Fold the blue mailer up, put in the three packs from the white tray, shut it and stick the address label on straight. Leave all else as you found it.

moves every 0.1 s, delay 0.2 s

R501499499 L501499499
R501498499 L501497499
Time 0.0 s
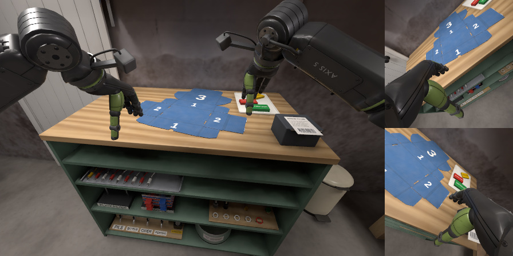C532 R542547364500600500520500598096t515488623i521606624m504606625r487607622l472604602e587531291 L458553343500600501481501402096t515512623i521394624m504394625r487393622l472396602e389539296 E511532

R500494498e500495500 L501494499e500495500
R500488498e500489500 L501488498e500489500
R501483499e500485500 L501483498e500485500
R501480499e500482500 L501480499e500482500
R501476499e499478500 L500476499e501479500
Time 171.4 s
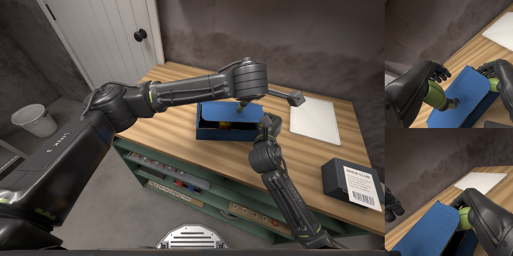C551 R561608354476538589595490530000t518544621i516557626m504556625r488554620l473557609e582624243 L543589349502597523463522410056t515489625i521417625m504418626r487417621l473416609e455562315 E500552

R502498498499495500500t500497500i499504500m500505500r500505500l500505500 L499505499
R498498496t498491500i499510499m500508499r500511501l501508500
R497498493t497474502i501522500m500518501r500518502l500522500
R498497479500499500500t498459501i502526500m500528501r500529501l497528500e508495483 Lt501500500
R501498458499498499500t499461498m500523500l499520500e516489462
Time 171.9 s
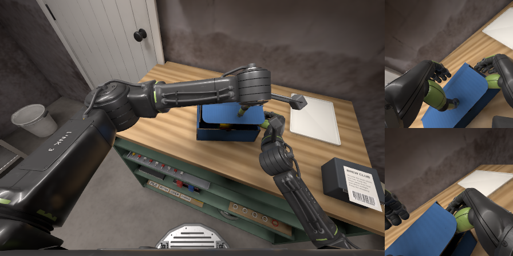C551 R562609353467539586591490539014t517534622i516564625m504563625r488563621l473565609e589621241 L543592349501598521466520408057t514489624i521417625m504418626r487417621l473416609e457561315 E500552

R509494459493496496500t499481498i503510499l501508499e531479471 Lt502499500
R519486482484492492500t501501500r500505500l501503499e550466508
R524480504477488488500t502509502i502502500
R525478513474487487500
R524478515475487486500t499504501
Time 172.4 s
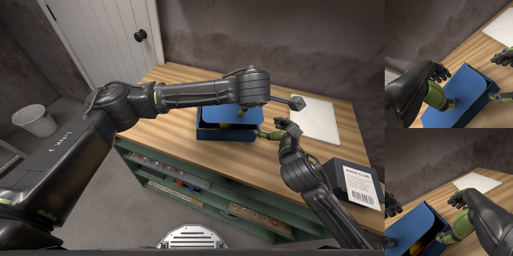C551 R567605340463555575586490549075t516499623i520589625m504589625r488589621l473589609e603612233 L543593349501598521466520408056t515489624i521417625m504418626r487417621l473416609e457561316 E500552

R521479514477486485500t498502500 L498498499500500500500
R517480514481483484500 L498498498
R513482516487479483500
R508486518494476482500 Lt499500500
R504490518499475482500
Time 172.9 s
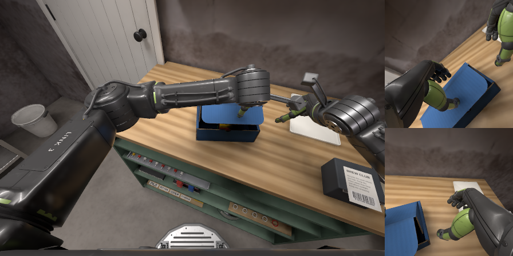C551 R580596347469589535566493574070t515504624i521589626m504589625r488590622l472590609e622587255 L543593348501598521466520408056t516488624i521417625m504418626r487417621l473416609e456561315 E500552

R502491518502475483500
R501491518503474484500
R501492517503474484500
R501492517503474483500
R500492518503474483500
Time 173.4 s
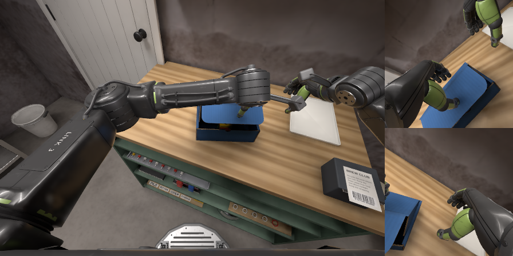C551 R583592357487596523520480596070t515504624i521589626m504589625r488590622l472590609e623579262 L543593348501598521466520408056t515488624i521417625m504418626r487417621l473416609e456561315 E500552

R499493518503474484500
R496495521504473487500
R491498526504471491500 Lt499501500
R485503532503470496500
R478508537503470502500
